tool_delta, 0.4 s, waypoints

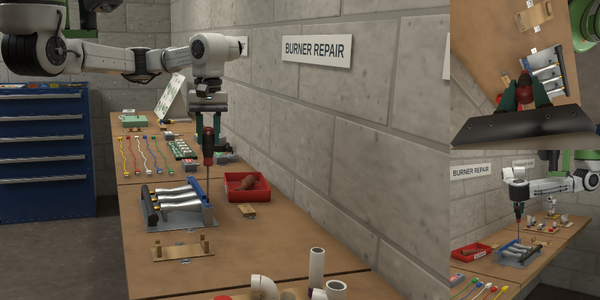R -41 245 1137, 0 100 0, -100 0 -6, 31. Base. Camera 481, 0 23 97, 100 -1 0

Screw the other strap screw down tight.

R500500505500500556470 B500500500
